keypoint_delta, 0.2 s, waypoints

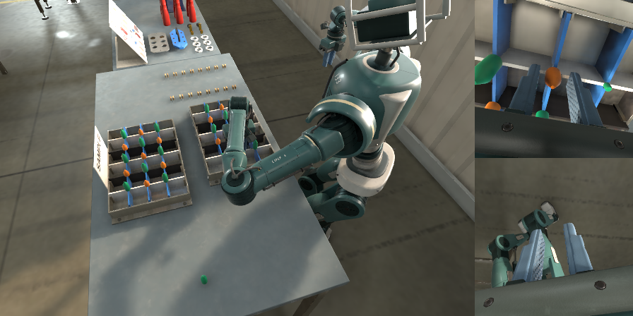R 411 727 1184, 0 100 0, 82 0 57, 24. L 5 823 743, 0 100 0, -96 0 -29, 32. Base. Camera 898, 0 76 65, 100 0 0

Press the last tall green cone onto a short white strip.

R500500500 L504484482504500501496500499 B500500500
